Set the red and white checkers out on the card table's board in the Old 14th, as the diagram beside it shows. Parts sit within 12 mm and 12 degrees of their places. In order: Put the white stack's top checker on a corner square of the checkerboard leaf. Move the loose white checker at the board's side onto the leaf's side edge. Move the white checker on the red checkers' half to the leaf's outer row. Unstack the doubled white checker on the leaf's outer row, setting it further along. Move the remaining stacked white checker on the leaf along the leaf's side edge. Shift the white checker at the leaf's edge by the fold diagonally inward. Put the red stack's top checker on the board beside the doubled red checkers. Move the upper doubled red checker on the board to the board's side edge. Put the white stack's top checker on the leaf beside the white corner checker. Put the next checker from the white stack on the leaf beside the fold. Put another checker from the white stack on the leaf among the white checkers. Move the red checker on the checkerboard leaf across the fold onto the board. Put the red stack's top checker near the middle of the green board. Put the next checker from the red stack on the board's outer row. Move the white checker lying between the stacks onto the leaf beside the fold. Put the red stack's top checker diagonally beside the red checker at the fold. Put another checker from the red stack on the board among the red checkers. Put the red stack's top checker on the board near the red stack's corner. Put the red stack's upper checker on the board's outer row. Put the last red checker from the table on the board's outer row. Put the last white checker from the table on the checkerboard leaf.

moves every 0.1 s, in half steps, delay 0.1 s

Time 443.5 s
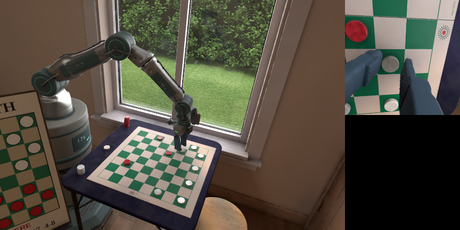C530 R525686500508599511557487581033e447562504

R419476552502488499500
R414478555503488498500
R414478555504488500500
R413480553504486500500
R414482555503486501500
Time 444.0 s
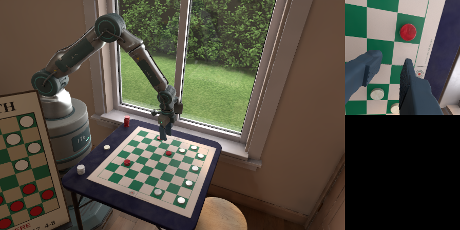C530 R504680514508599514548484586033e436546510

R412482555503486501500
R411482555504488500500
R413482554504488500500
R414484553504486500500
R412484554504486500500
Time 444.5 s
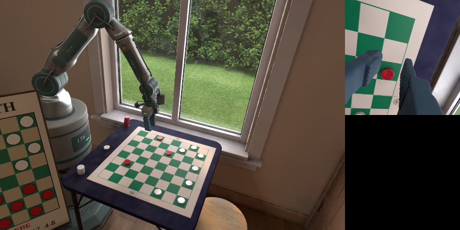C530 R482676528508598517537482591033e425534517

R412484553504488500500
R412486555504488500500
R413488554504486501500
R415488554504486501500
R419490550504488499500
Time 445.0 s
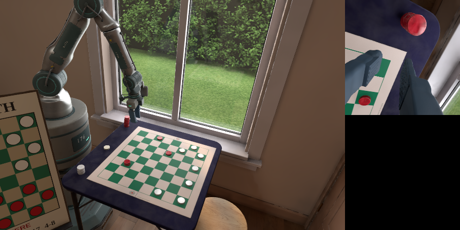C530 R459673543506598521525479594033e413526523

R433494541502490499500
R450498529502492501500
R473500515
hold
R498498498
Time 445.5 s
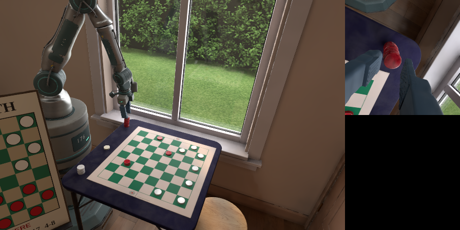C530 R446673551505597522519477595033e406522528

hold
R498500500
R498510500
R497522503
R496522501
R498514500
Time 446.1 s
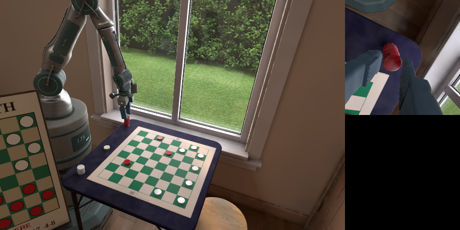C530 R446675551504597523519477595033e408524529

R498506498
hold
hold
hold
R498498500500500500492
hold
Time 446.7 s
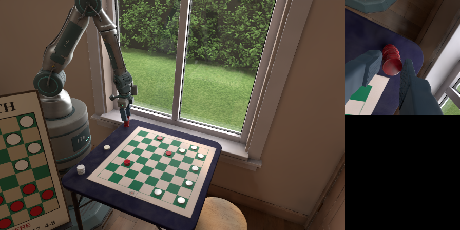C530 R446678552504597523519477595033e411525529

hold
hold
R500486498500500498490
R498466498500500498490
R498462498500500500490
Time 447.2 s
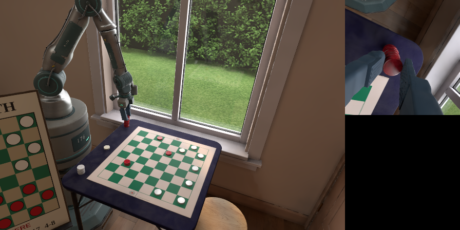C530 R446677552504597522519477595029e410525529

R498478498
hold
R498498498
hold
R499494488
